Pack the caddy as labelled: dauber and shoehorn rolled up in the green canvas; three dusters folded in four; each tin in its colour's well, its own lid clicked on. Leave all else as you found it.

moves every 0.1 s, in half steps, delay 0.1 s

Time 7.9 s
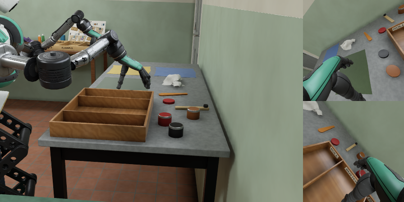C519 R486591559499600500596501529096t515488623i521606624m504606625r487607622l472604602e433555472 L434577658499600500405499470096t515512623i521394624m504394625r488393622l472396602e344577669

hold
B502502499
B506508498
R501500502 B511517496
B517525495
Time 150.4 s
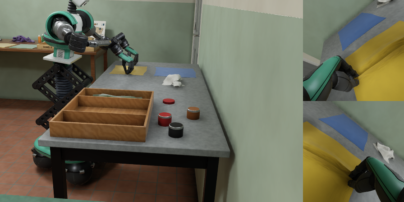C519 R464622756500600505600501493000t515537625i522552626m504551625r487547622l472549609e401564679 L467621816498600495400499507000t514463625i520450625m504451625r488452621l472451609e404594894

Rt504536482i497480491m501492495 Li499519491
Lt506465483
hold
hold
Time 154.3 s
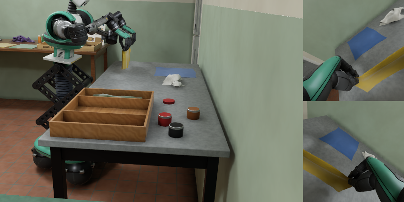C519 R459584756499600505600501493000t516540625i522552626m504550624r487547622l472549609e402550677 L463583816500600495400500507000t516461625i522449626m505451625r488453621l472451609e419581890

hold
hold
hold
hold
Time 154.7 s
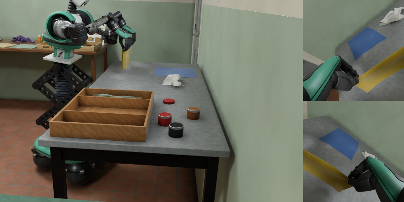C519 R459584756499600505600501493000t516540625i522552626m504550624r487547622l472549609e402550677 L463583816500600495400500507000t516461625i522449626m505451625r488453621l472451609e419581890

hold
hold
hold
R506506498 L507508500e497496507
R514516500500500497500 L514516500e495492513
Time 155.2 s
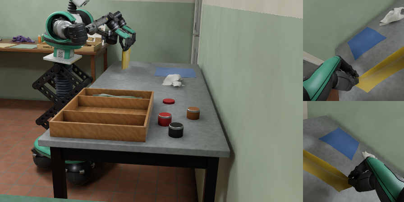C519 R459584756499600505600501493000t516540625i522552626m504550624r487547622l472549609e402550677 L463583816500600495400500507000t516461625i522449626m505451625r488453621l472451609e419580891

R523526498500500500500 L523526498498500501500e495490513
R530532498 L530532498e496496508
R535534497500500503500 L535534497500500503500e497504500
R535534497501500504500 L536534499499500506500
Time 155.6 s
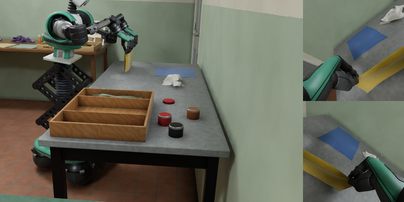C519 R465591756499600505600502493000t516540625i522552626m504550624r487547622l472549609e403553679 L469590815498600495400498507000t516461625i522449626m505451625r488453621l472451609e418580892

R535532497 L535532497499500506500
R535534497501500504500 L535534497501500504500
R538532498501500504500 L536534499501500504500
R536534499501500504500 L538534498
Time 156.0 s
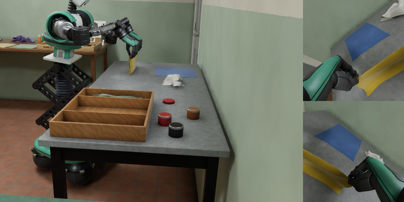C519 R473598755495600506600506494000t516540625i522552626m504550624r487547622l472549609e406556681 L477598815494600495400494507000t516461625i522449626m505451625r488453621l472451609e419581890

R535534497501500504500 L535534497501500504500
R535534497501500504500 L535534497501500504500
R537534496e516506516 L536534499501500504500
R538532498500500503500 L535534497498500504500
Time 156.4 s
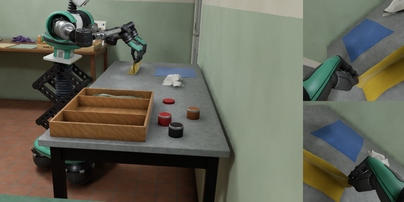C519 R480606755491599506599509494000t516540625i522552626m504550624r487547622l472549609e409558684 L484605814490599496401490507000t516461625i522449626m505451625r488453621l472451609e420583887

R538532498501500504500 L535534497498500504500
R536532499501500504500 L536534499501498504500e508514477
R538532498501500504500 L538532498501500504500
R537532496501500504500 L537532496501500504500
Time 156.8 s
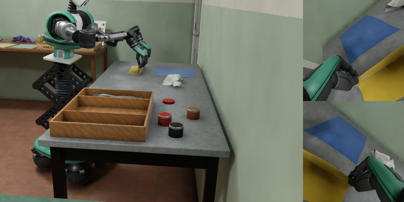C519 R487612755488599506599513494000t516540624i522552626m504550624r487547622l472549609e413560688 L491612814486599495401487507000t516461625i522449626m505451625r488453621l472451609e422586882

R538532498501500504500 L538532498500500503500
R535530497500502503500 L536530499500500503500
R529524499500502503500 L530524498500500503500
R522518499 L520516498
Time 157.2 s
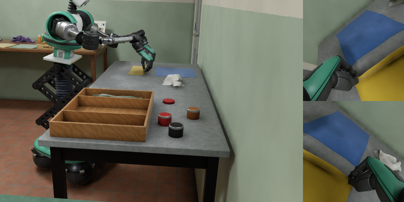C519 R495619754484599506598516493000t516540624i522552626m504550624r487547622l472549609e417563693 L499619813483598496402483507000t516461625i522449626m505451625r488453621l472451609e424586877

L510508497
R502502499500500500500 L503502500500498500500
hold
hold
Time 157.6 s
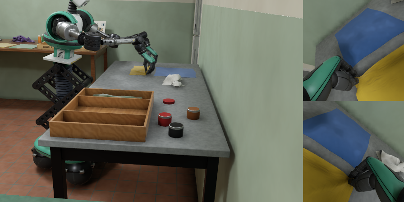C519 R497621754483598506598517493000t516540624i522552626m504550624r487547622l472549609e418563694 L501620813482598495402483507000t516461625i522449626m505451625r488453621l472451609e425586876

Ri497481491 Li497520491
Rt502523489i498488494m500499498r500505500l499505501 Lt502477490i498512495m499501498r499495501l499495501
Rt500503497i499505499m500509500r500513501l499513501 Lt500497497i499496499m499490500r500490501l499488501
Rt499488500i499508499m500511500r499519500l499518501 Lt500511499i500485500m499486500r499478502l500482500
Rt499484501i499514500m500514501r500516501l501516499 Lt500514500i499484500m500487501r500483501l501484499
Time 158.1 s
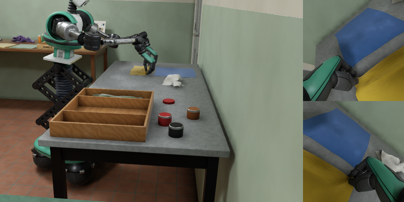C519 R497621754483598506598517493000t516541623i522556626m504555624r487555622l471557610e418563694 L501620813482598495402483506000t515461624i521447626m504446624r487446622l471443610e425586876

Rt499484501i499513499m500512501r501510499 Lt500515501i500485499m500489501r500491499l501491499
Rt500493501i500507500m500507501 Lt500506501i500494500m500494501r501498498l500496500
Rt500499500 Li500499499l500499500
Lt500499500i500501500
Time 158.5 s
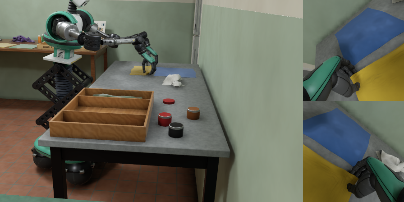C519 R497621754483598506598517493028t515525625i521568625m504568625r488568621l472570609e418563694 L501620813482598495402483506028t515475625i521431625m504433625r488432621l472430609e425586876

Ri500499500m500499500
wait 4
R500484500500500497500t500494500i500506500m500506500r500505500l500506500 L500484500500500497500t500506500i500494500m500494500r500494500l500494500
R498470501499498496500t500492500i500508500m500508500r500508500l500508500e497484492 L500470500501502494500t500508500i500492500m500492500r500492500l500492500
R494456502499496491500e492478486 L500456500500506490500
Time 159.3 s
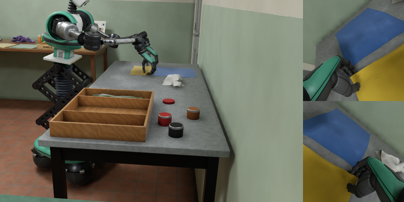C519 R497619754485599507599516493032t515523624i521570625m504570625r488571621l472573609e417562694 L501618813484599496401484507032t515477624i521429625m504429625r488429621l472427609e425585877

R490452503499490488500 L499452498499510488500i500497500
R488464504500480490500 L499462498499520491500
R486480505501470494500 L498478497499530496500
R485488506499464496500 L499486496499536496500
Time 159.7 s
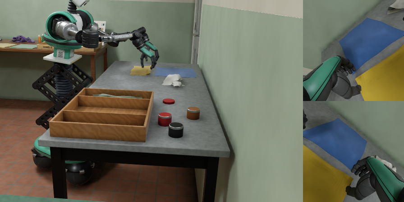C519 R495611755491599505600509504042t515519624i521575625m504575625r488576621l472578609e415560690 L501610813490599497402491518042t515482624i521425625m504425625r488424621l472422609e425583879

R480488507499462496500 L499488496499536496500
R476488507499464496500 L498488494499536496500
R471490508500464497500 L498488494499536496500
R470492509500464497500 L497490492499536496500
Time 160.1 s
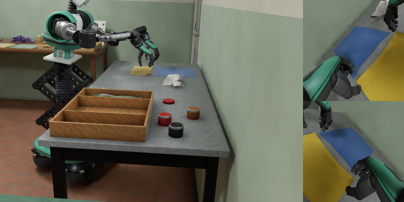C519 R491608756493600502595506531042t515518624i521575625m504575625r488576621l472578609e411559686 L501608812492600499410494543042t515482624i521425625m504425625r488424621l472422609e425582881

R469492512499464496500 L497492492499536496500
R469492512499464496500e485492486 L496492491499536496500
R469492512500464497500 L496492491497536495500
R469492512500464497500 L497492490497536495500
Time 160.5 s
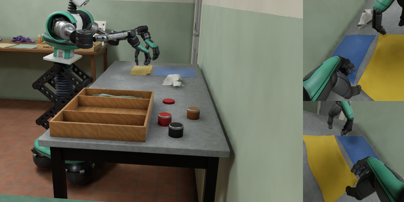C519 R485607758496600500583503555042t515518624i521575625m504575625r488576621l472578609e408558683 L500606810495600500425496566042t515482624i521425625m504425625r488424621l472422609e425581881

R469496512500464497500 L496494488499536496500
R474496511499464496500 L498494487499536496500
R476498515499464496500 L497496485499536496500
R478498518500464497500 L496498483500536497500
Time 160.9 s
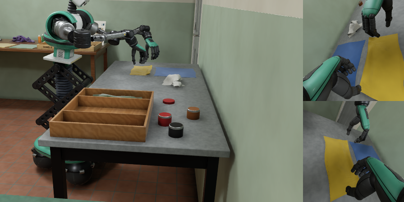C519 R479606761499600500566501575042t515518624i521575625m504575625r488576621l472578609e406559682 L500605807499600500445499584042t515482624i521425625m504425625r488424621l472422609e427580879

R480500524502464499500 L495502482500536497500
R481504533500464500500 L495506472499536498500
R482510540498464501500 L495508462500536500500
R484514550498464501500 L493512451502536499500
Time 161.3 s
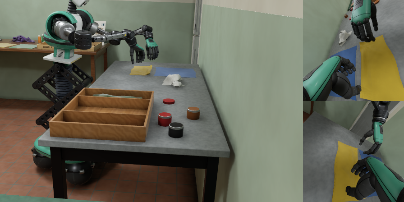C519 R474606767500600500543500590042t515518624i521575625m504575625r488576621l472578609e409561685 L499606802500600500470500595042t515482624i521425625m504425625r488424621l472422609e430579872

R486516556498464501500e535508536 L491516445502536499500
R489518561498464501500e537508542 L490518441500534500500
R492518562499468498500e537510545 L490520441500532500500
R493516552499474498500 L493516451500526500500
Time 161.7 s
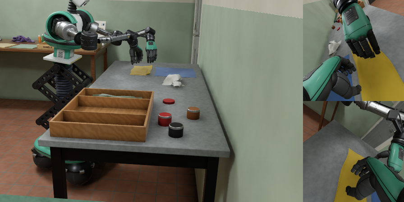C519 R472610779500600499518501598042t515518624i521575625m504575625r488576621l472578609e417563694 L497609790500600501496499600042t515482624i521425625m504425625r488424621l472422609e434578861

R495514535500482500500 L495512465500518500500
R498506518 L496504481500508500500
R499502506500498500500
hold
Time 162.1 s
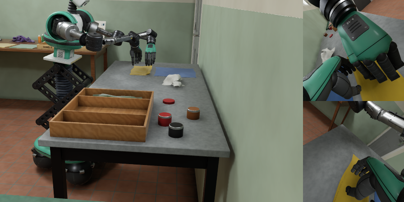C519 R471612786500600499507501600042t515518624i521575625m504575625r488576621l472578609e420565698 L496612784500600501507499600042t515482624i521425625m504425625r488424621l472422609e435578856

L501500502500500500500
hold
L500498500
hold
